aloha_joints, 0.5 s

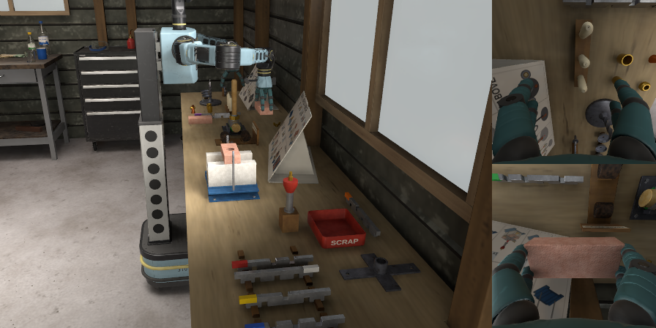R joints 96 64 -100 121 89 -85 -34, 407 -231 201, 0 0 -100, -1 100 0, 112, tips 19 -71 128, 19 72 128, -19 72 128, -19 -71 128. L joints 83 98 -95 113 86 -79 15, 356 461 160, 0 0 -100, -100 0 0, 112, tips 19 66 131, 19 -66 131, -19 -66 131, -19 66 131. Torso joints 753. Base. Camera 23 -2096 677, 15 92 -37, 99 -16 0
[1.454, 1.715, -1.653, 1.977, 1.505, -1.381, 0.267, 1.00, 0.019, 0.066, 0.131, 0.019, -0.066, 0.131, -0.019, -0.066, 0.131, -0.019, 0.066, 0.131, 1.668, 1.112, -1.740, 2.111, 1.561, -1.481, -0.586, 1.00, 0.019, -0.071, 0.128, 0.019, 0.072, 0.128, -0.019, 0.072, 0.128, -0.019, -0.071, 0.128, 0.753, 0.000, 0.000, 0.000]

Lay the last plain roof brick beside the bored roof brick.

[1.455, 1.722, -1.651, 1.988, 1.502, -1.381, 0.270, 1.00, 0.019, 0.066, 0.131, 0.019, -0.066, 0.131, -0.019, -0.066, 0.132, -0.019, 0.066, 0.132, 1.669, 1.126, -1.738, 2.120, 1.563, -1.481, -0.583, 1.00, 0.019, -0.035, 0.134, 0.019, 0.011, 0.132, -0.019, 0.012, 0.132, -0.019, -0.012, 0.131, 0.753, -0.004, -0.004, 0.000]
